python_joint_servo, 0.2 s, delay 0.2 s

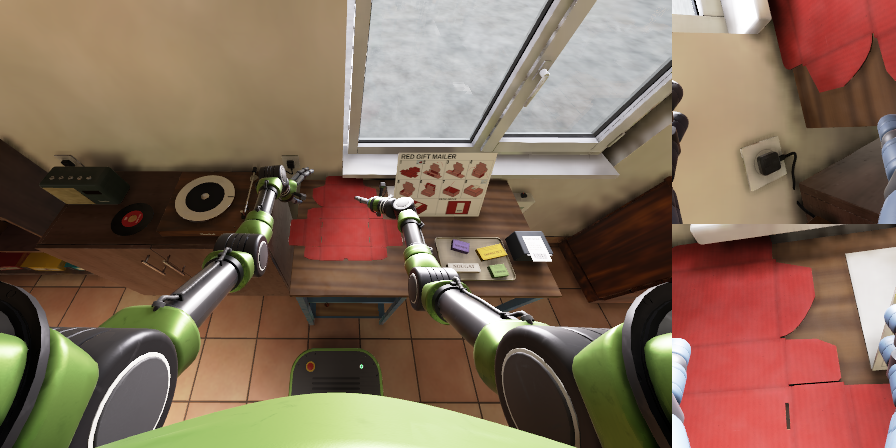R joints 2 26 48 65 -49 35, 764 -166 140, 75 2 -67, 0 -100 -4, 126, tips 0 -75 146, 12 74 147, -12 74 147. L joints -1 38 43 8 -69 -33, 793 137 186, 68 -43 -59, -50 31 -81, 126, tips 0 75 145, 12 -74 147, -12 -74 147. Torso joints 760. Base. Head 0 58. Camera 105 0 991, 53 0 -85, 0 -100 0
right.servo_j([0.040, 0.447, 0.839, 1.143, -0.847, 0.609])
right.gripper.move(0.126)
right.move_thumb(0.000, -0.075, 0.146)
right.move_index(0.012, 0.074, 0.147)
right.move_middle(-0.012, 0.074, 0.147)
left.servo_j([-0.017, 0.662, 0.747, 0.135, -1.199, -0.581])
left.gripper.move(0.126)
left.move_thumb(0.000, 0.075, 0.145)
left.move_index(0.012, -0.074, 0.147)
left.move_middle(-0.012, -0.074, 0.147)
torso.move(0.760)
base.move(0.000, 0.000, 0.000)
head.move(0.000, 1.011)

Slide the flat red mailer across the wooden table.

right.servo_j([0.041, 0.455, 0.814, 1.156, -0.840, 0.588])
left.servo_j([-0.017, 0.664, 0.734, 0.135, -1.188, -0.582])
torso.move(0.717)
